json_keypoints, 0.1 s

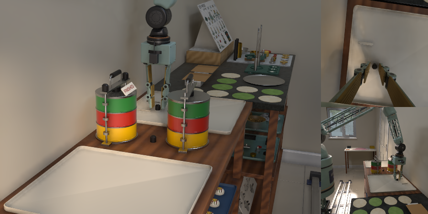R 805 60 36, 0 0 -100, -100 0 0, 36. Camera 265 1656 573, 30 -90 -31, -95 -32 2
{"arm": {"points": [805.1, 60.3, 155.8, 832.9, 60.4, 35.8, 777.1, 60.4, 35.8]}}

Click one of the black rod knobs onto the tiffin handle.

{"arm": {"points": [805.0, 60.3, 156.8, 820.8, 60.4, 36.8, 789.0, 60.4, 36.9]}}
